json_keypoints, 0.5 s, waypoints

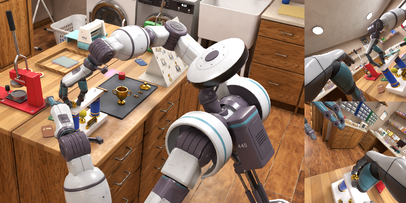R 667 239 178, -1 0 -100, 65 76 0, 13, tips 19 41 152, 34 75 154, 8 73 154. L 565 430 222, 69 -31 -66, -60 28 -75, 119, tips 21 14 152, 30 -130 154, 6 -130 154. Base. Camera -403 1302 1081, 47 -73 -51, -81 -58 8
{"right": {"points": [667.2, 239.0, 297.7, 655.8, 226.4, 177.8, 677.3, 251.3, 177.6], "thumb": [19.4, 40.8, 152.3], "index": [33.7, 74.6, 154.1], "middle": [8.3, 73.5, 153.9]}, "left": {"points": [482.6, 467.7, 301.3, 523.7, 449.6, 170.1, 606.6, 411.3, 274.9], "thumb": [21.3, 13.5, 151.9], "index": [29.9, -129.6, 153.6], "middle": [5.8, -130.1, 154.5]}, "base": [0.0, 0.0, 0.000]}

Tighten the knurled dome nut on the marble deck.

{"right": {"points": [665.3, 241.4, 299.9, 655.9, 243.7, 179.9, 675.6, 240.7, 179.9], "thumb": [25.0, 59.8, 146.7], "index": [31.4, 64.8, 151.3], "middle": [8.8, 65.8, 150.3]}, "left": {"points": [482.6, 467.2, 302.2, 523.1, 449.5, 170.8, 606.4, 410.9, 275.2]}, "base": [-0.3, 0.5, 0.000]}
